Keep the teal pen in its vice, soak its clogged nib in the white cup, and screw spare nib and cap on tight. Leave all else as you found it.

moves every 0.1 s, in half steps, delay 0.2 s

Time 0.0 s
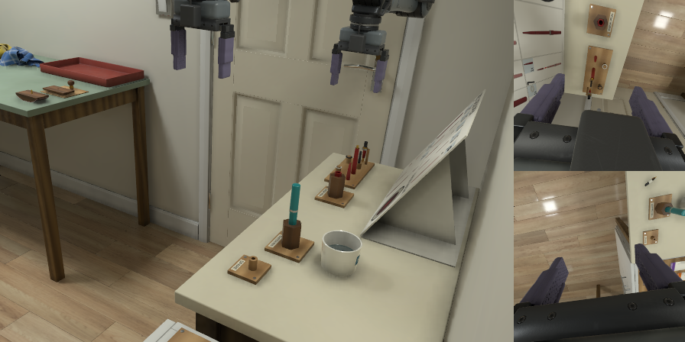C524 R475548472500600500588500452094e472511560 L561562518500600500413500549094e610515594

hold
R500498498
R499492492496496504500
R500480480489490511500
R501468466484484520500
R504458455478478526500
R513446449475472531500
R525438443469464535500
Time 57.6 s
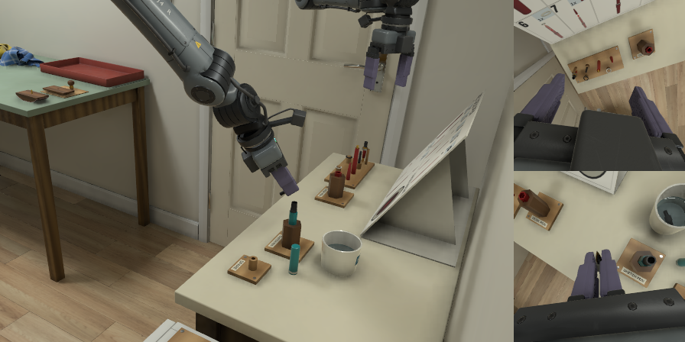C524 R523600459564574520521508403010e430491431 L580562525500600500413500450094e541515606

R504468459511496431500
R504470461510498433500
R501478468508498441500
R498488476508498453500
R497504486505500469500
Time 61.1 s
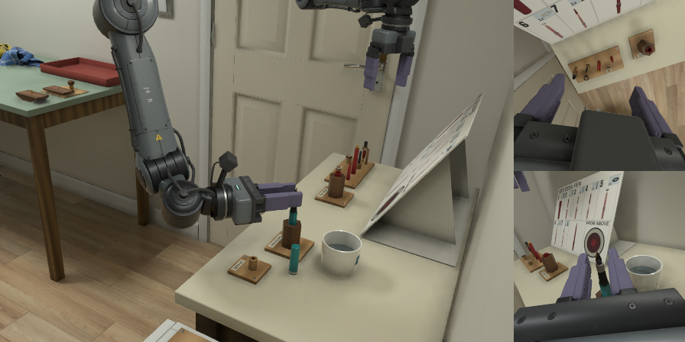C524 R524597445596500529529500404027e443521461 L581562525500600500413500450094e541515606

R502504498489500533500
R500504498486500546500
R496506500485500554500
R496508500484500560500
R496508502482500562500
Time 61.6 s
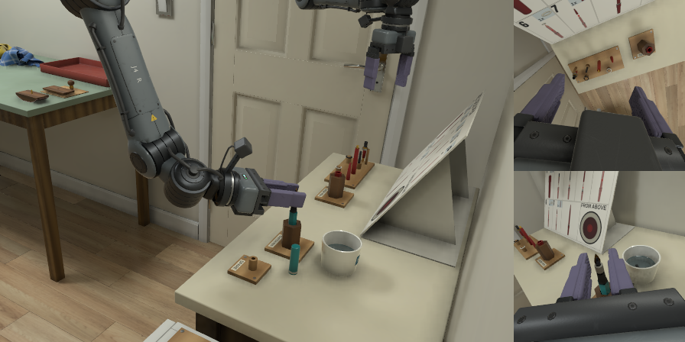C524 R525598444591530527529500404027e434501438 L581562525500600500413500450094e541515606

R498504500482498560500e506434453
R498504500484498562500
R498504500482498562500
R500502498482500562500
R500502500482500562500
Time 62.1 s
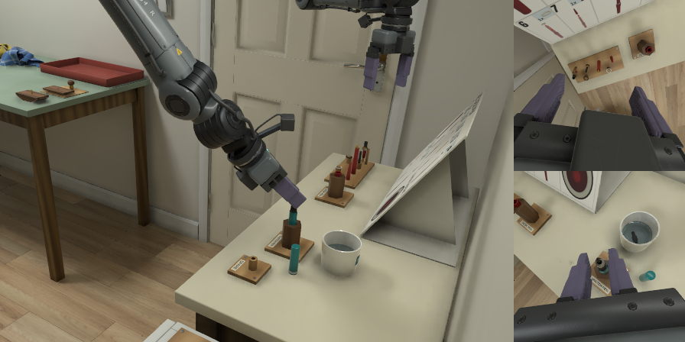C524 R524600445558579518529501404027e439484425 L580562525500600500413500450094e541515606

R502500498483500558500
R502500498483500554500
R502498498486500544500
R504498502493502529474
R502500500498502516500
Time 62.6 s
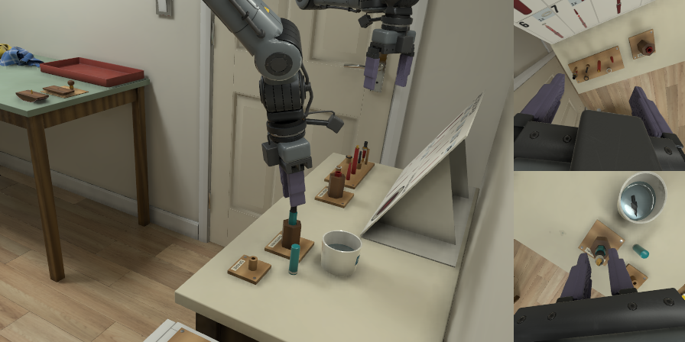C524 R523600444510599502530499404027e466480423 L581562525500600500413500450094e542515606

R502500502499500506500
hold
hold
hold
hold
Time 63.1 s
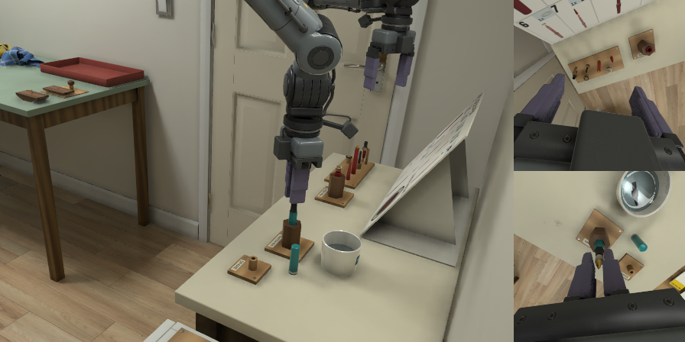C524 R523600444500600500529500404010e471481424 L581562525500600500413500450094e542515606

hold
R502502500500548500500
R502502500500594500500
R500502500500608498500
R500502500500610498500
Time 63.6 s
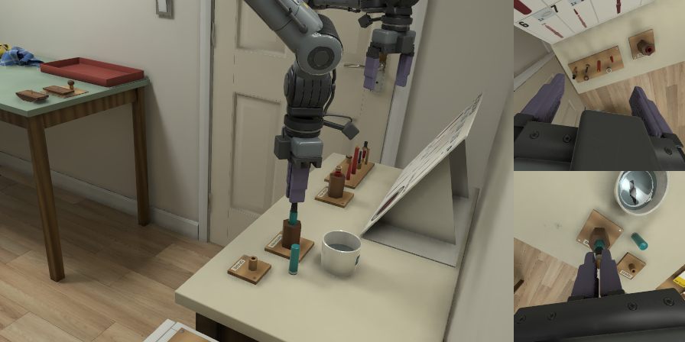C524 R523600444499600500504500400010e469484425 L581562525500600500413500450094e541515606

R500502500500610500500
R500502500500608500500
R500502500500608500500
R500502500500610500500
R500502500498610500500
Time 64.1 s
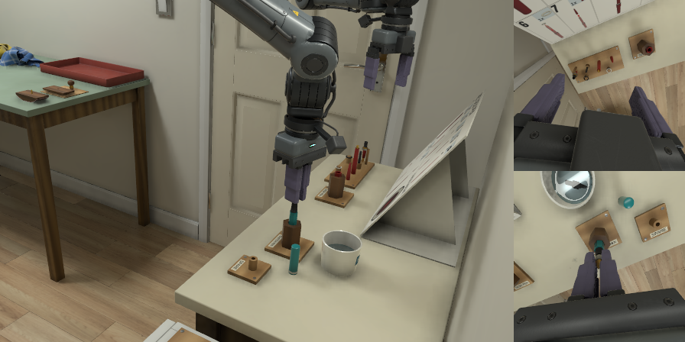C524 R523600444500600500416500446010e461493429 L581562525500600500413500450094e541515606

R500502500498610500500
R500502500500608500500e486524519
R500502500500608500500
R500504500500608500500
R500502500500610500500
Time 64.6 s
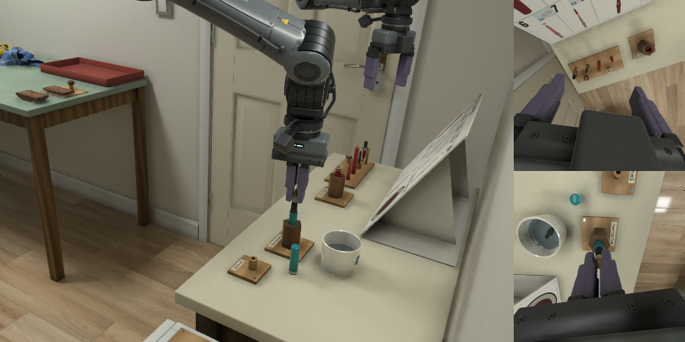C524 R523600444500600500411500546010e456501435 L581562525500600500413500450094e541515606

R500502500500610500500
R500502502498608500500
R500502502498608500500
R500502500500610500500e492524525
R500502500500610500500
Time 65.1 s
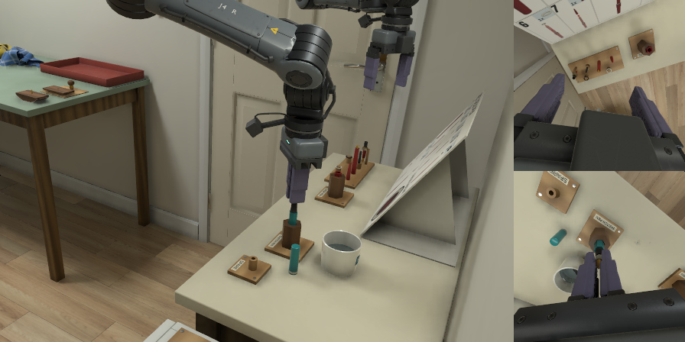C524 R523600444500600500485500599010e453507441 L581562525500600500413500450094e541515606

R500502502500608500500
R500504502500608500500
R500504500500602500510
R500502502500562500500
R500502502500520500500
